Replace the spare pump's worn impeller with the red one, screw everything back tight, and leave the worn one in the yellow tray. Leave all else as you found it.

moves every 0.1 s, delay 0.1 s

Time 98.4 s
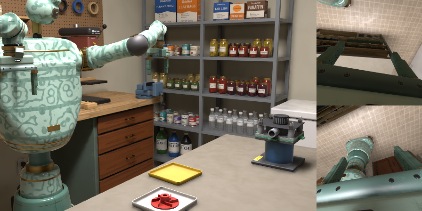C511 R381548538499600500429500429110e310488525 L497544702500600500570500571110e476507635

hold
B500502498
B502508494
L500500501 B503516488
B505524481
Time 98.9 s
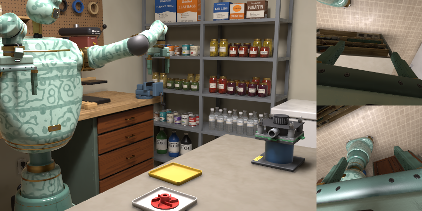C511 R382548539499600501428500431110e311488528 L501544701500600500571500570110e479507635

R501499502 B507532475
B508538470
B509545464
B511550460
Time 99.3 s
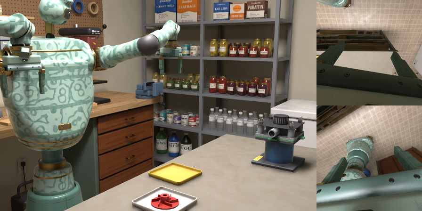C511 R387548547499600501422500437110e315488541 L520544698500600500577500563110e491507633

B513555457
B513558454
B514560452
B515563450
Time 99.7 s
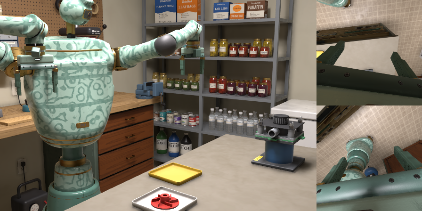C511 R395548557499600501414500449110e323488561 L547544688500600500585500552110e511507628

B515564450
B514563451
B514561452
B513557454
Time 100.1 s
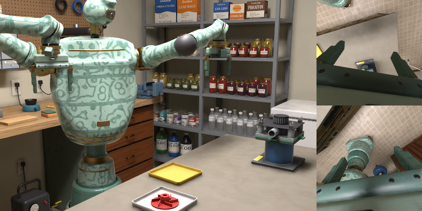C511 R406548567499600501407500462110e335488582 L577544674499600500592500539110e531507620

B512553457
B511550460
B509544466
B508539470
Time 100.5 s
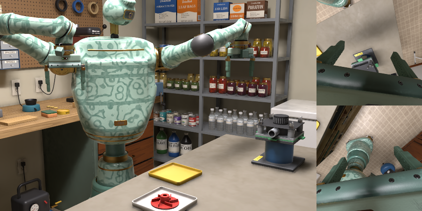C511 R415548574499600501404500473110e347488597 L597544659499600500596500527110e545507612

B507531476
B505522482
B503515488
B501507495
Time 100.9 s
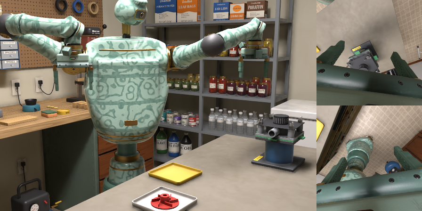C511 R420548576499600501402500479110e353488604 L607544651499600500598500522110e552507607

hold
hold
hold
hold
